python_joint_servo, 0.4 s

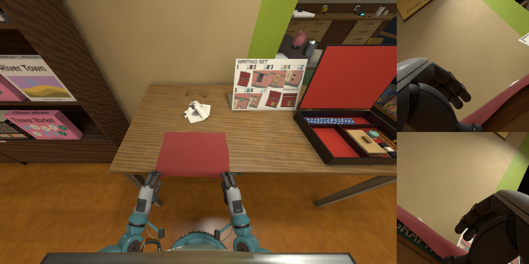R joints -12 23 -45 97 -123 -52 135, 365 -108 802, 88 17 -45, 46 0 89, 35, tips 15 22 125, 21 72 125, 4 72 125. L joints -10 36 -49 99 -116 -58 138, 369 171 805, 88 -18 -45, -45 0 -89, 35, tips 15 -22 125, 21 -72 126, 4 -72 125. Torso joints 310. Base. Head 0 49. Camera 146 0 1363, 66 0 -75, 0 -100 0
right.servo_j([-0.214, 0.404, -0.793, 1.685, -2.153, -0.916, 2.351])
right.gripper.move(0.035)
right.move_thumb(0.015, 0.022, 0.125)
right.move_index(0.021, 0.072, 0.125)
right.move_middle(0.004, 0.072, 0.125)
left.servo_j([-0.167, 0.626, -0.853, 1.727, -2.025, -1.010, 2.417])
left.gripper.move(0.035)
left.move_thumb(0.015, -0.022, 0.125)
left.move_index(0.021, -0.072, 0.126)
left.move_middle(0.004, -0.072, 0.125)
torso.move(0.310)
base.move(0.000, 0.000, 0.000)
head.move(0.001, 0.849)

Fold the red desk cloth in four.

right.servo_j([-0.128, 0.374, -0.850, 1.502, -2.264, -1.080, 2.477])
right.move_thumb(0.015, 0.021, 0.124)
left.servo_j([-0.093, 0.570, -0.902, 1.544, -2.155, -1.152, 2.540])
left.move_thumb(0.015, -0.022, 0.124)
left.move_index(0.021, -0.071, 0.125)
